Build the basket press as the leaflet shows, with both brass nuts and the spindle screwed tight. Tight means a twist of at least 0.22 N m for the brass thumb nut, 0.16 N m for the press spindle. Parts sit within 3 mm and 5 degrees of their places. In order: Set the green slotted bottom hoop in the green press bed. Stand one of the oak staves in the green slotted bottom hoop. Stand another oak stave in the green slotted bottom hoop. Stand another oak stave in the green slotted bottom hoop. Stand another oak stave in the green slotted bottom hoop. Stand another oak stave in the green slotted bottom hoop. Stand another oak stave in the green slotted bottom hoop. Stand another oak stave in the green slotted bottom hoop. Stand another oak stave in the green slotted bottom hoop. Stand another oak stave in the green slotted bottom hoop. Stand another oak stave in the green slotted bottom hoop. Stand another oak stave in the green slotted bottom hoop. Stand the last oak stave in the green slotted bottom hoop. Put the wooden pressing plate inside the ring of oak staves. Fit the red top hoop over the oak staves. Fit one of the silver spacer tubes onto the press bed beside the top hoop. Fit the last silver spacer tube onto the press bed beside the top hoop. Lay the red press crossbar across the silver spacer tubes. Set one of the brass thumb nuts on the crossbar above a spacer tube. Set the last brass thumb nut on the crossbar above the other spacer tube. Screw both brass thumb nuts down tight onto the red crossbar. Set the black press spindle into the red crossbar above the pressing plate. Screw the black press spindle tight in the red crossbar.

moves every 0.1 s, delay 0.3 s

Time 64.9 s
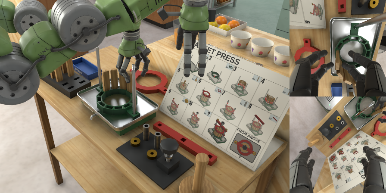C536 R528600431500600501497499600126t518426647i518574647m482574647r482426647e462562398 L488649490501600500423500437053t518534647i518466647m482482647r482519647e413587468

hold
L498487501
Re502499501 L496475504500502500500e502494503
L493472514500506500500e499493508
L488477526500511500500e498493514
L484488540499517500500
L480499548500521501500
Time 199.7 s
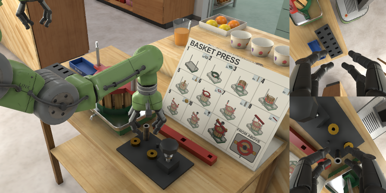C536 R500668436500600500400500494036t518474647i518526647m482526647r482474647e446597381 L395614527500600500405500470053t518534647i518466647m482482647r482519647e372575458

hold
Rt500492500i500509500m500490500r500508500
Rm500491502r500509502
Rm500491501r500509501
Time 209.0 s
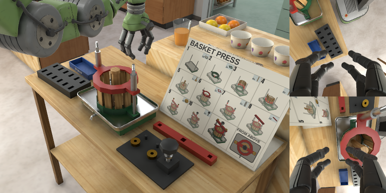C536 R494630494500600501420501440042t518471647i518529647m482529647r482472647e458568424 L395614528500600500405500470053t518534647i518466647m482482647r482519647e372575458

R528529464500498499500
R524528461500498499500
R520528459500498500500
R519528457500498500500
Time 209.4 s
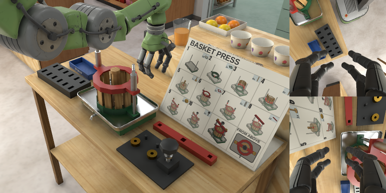C536 R509643482500600502422501437042t518471647i518529647m482529647r482472647e465573418 L396614528500600500405500470053t518534647i518466647m482482647r482519647e372575458

R519527457500498499500
R519528457500498499500
R519528457499498500500
R518528457499498500500
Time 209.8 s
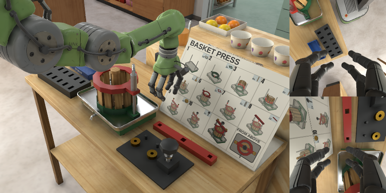C536 R518655465500600501424501434042t518471647i518529647m482529647r482472647e467581408 L395614528500600500405500470053t518534647i518466647m482482647r482519647e372575458

R518527458500497500500
R517526460
R513521470500499499500
R507516480499499499500
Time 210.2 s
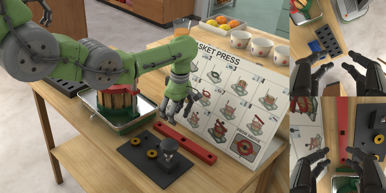C536 R526668447499600501427500432042t518471647i518529647m482529647r482472647e468587398 L396614527500600500405500470053t518534647i518466647m482482647r482519647e372575458

R503507490
R501501497
hold
hold
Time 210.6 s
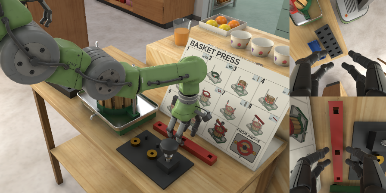C536 R531676435499600500428500430042t518471647i518529647m482529647r482472647e470590393 L396614527500600500405500470053t518534647i518466647m482482647r482519647e372575458

hold
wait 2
R499499500
hold
hold
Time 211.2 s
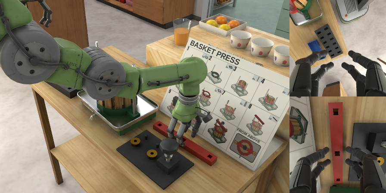C536 R531676435500600500428500430042t518471647i518529647m482529647r482472647e471590393 L396614527500600500405500470053t518534647i518466647m482482647r482519647e372575458

hold
R499506499
R499511499
R499513499
R499511500
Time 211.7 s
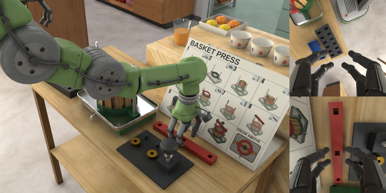C536 R531676435500600500428500430042t518471647i518529647m482529647r482472647e471590393 L396614527500600500405500470053t518534647i518466647m482482647r482519647e372575458

R499506500
hold
hold
hold
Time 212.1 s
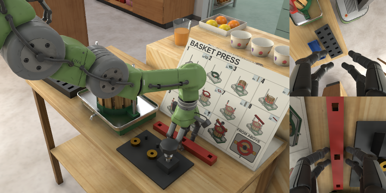C536 R531682436500600500428500430042t518471647i518529647m482529647r482472647e472589394 L396614527500600500405500470053t518534647i518466647m482482647r482519647e372575458

Rt500506500i500494500m500494500r500506500
Rt500511500i500489500m500489500r500510500
Rt500509498i500487497m500487497r500513497
Rt500520492i500471488m500472488r500529488
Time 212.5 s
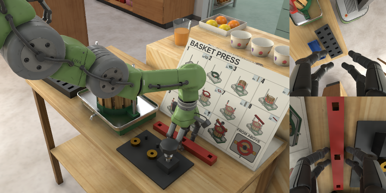C536 R531682436500600500428500430041t518471647i518528647m482529647r482472647e472589394 L395614527500600500405500470053t518534647i518466647m482482647r482519647e372575458

Rt500530484i500458475m500458475r500542475
Rr500542475
Rt500530485i500458475m500458475r500542475
Rt500530484i500457474m500457474r500543474
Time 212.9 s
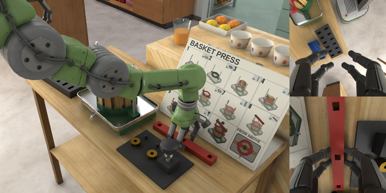C536 R531682436500600500428500430026t518479646i518521646m482521646r482479646e472589394 L396614528500600500405500470053t518534647i518466647m482482647r482519647e372575458

hold
Ri500457473
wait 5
R500497499
hold
hold
hold
R499486499
R499472499
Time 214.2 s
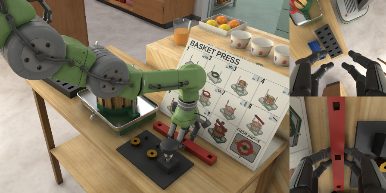C536 R531682436500600500428500430025t518480645i518521646m482521646r482480646e472589394 L396614527500600500405500470053t518534647i518466647m482482647r482519647e372575458

R500458500
R499447499
R500442500
R500444500
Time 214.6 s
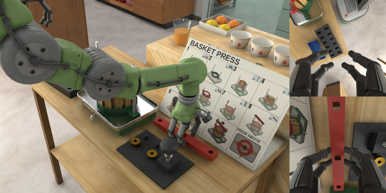C536 R531675435500600500428500430025t518480645i518521646m482521646r482480646e470590393 L396614528500600500405500470053t518534647i518466647m482482647r482519647e372575458

R499451502
R496461505
R488470516
R480476527500501501500
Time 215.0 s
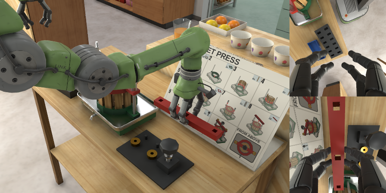C536 R531652435501600501428501430025t518480645i518521646m482521646r482480646e467587391 L395614527500600500405500470053t518534647i518466647m482482647r482519647e372575458

R473478535
R470477540500502500500
R470476541
R469476540500502500500
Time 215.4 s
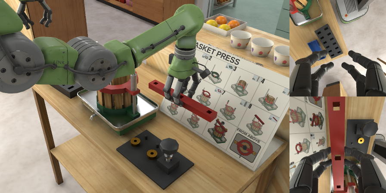C536 R525641444500600501428500431025t518480645i518521646m482521646r482480646e466584393 L396614527500600500405500470053t518534647i518466647m482482647r482519647e372575458

R469476540
R470477540500502501500
R470477540
R469476538501501500500
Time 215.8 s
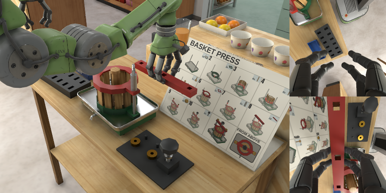C536 R512631462500600500426500433025t518480645i518521646m482521646r482480646e463580402 L396614528500600500405500470053t518534647i518466647m482482647r482519647e372575458

R464476533501502500500
R459477525
R453478511
R451480499500501500500
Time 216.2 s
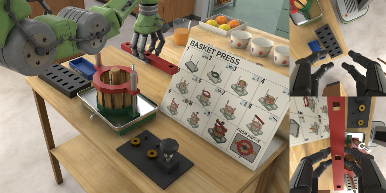C536 R499622480500600500424500434025t518480645i518521646m482521646r482480646e460573413 L396614528500600500405500470053t518534647i518466647m482482647r482519647e372575458

R456485493500502501500
R465491492
R480503494
R493512497e496501495 Le501501501
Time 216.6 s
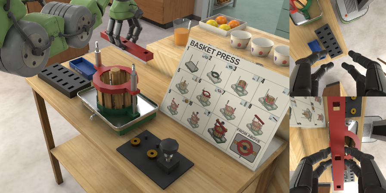C536 R479614485500600500423501436025t518480645i518521646m482521646r482480646e452571415 L395614528500600500405500470053t518534647i518466647m482482647r482519647e372575458

R500510498e499500498
Re500500500
hold
R499497498
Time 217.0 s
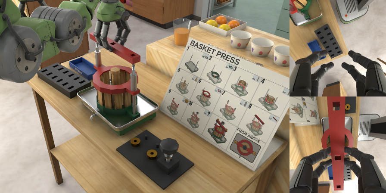C536 R472616483499600500423500437025t518480645i518521646m482521646r482480646e447572412 L395614528500600500405500470053t518534647i518466647m482482647r482519647e372575458

hold
hold
hold
hold
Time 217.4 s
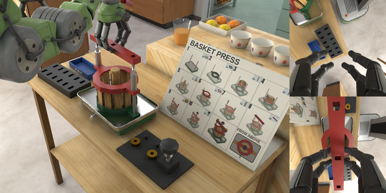C536 R472616483499600500423499437025t518480645i518521646m482521646r482480646e447573412 L395614528500600500405500470053t518534647i518466647m482482647r482519647e372576458

hold
R500498498
R500499497
hold
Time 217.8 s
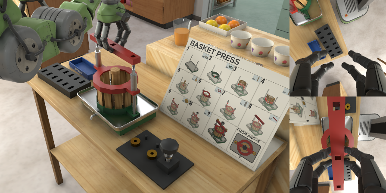C536 R472616483499600500423499437025t518480645i518521646m482521646r482480646e447573412 L395614528500600500405500470053t518534647i518466647m482482647r482519647e372576458

hold
hold
R500503498
R500509498
R500511498
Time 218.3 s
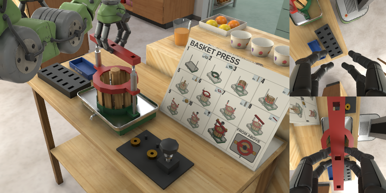C536 R472617483499600500423499437025t518480645i518521646m482521646r482480646e447573412 L395614528500600500405500470053t518534647i518466647m482482647r482519647e372576458

R499511499
R499511499
R500512498
R500512498
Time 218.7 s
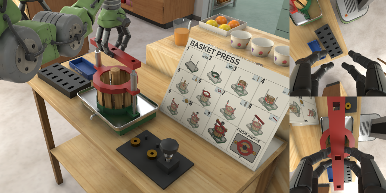C536 R472621483499600500423499437025t518480645i518521646m482521646r482480646e447575412 L395614528500600500405500470053t518534647i518466647m482482647r482519647e372576458

R500510498
R499506498
hold
hold
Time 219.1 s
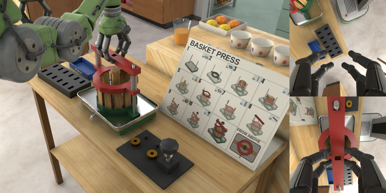C536 R472627483499600500423499437025t518480645i518521646m482521646r482480646e447578411 L395614528500600500405500470053t518534647i518466647m482482647r482519647e372576458

R500499498t500523489i500465482m500465482r500534482
Rt500508497i500487496m500487496r500513496
Rt500499500i500500501m500500501r500500501
Rt500499500i500501500m500501500r500499500
Rt500499500i500501500m500501500r500499500
Rt500499499i500502499m500502499r500499499
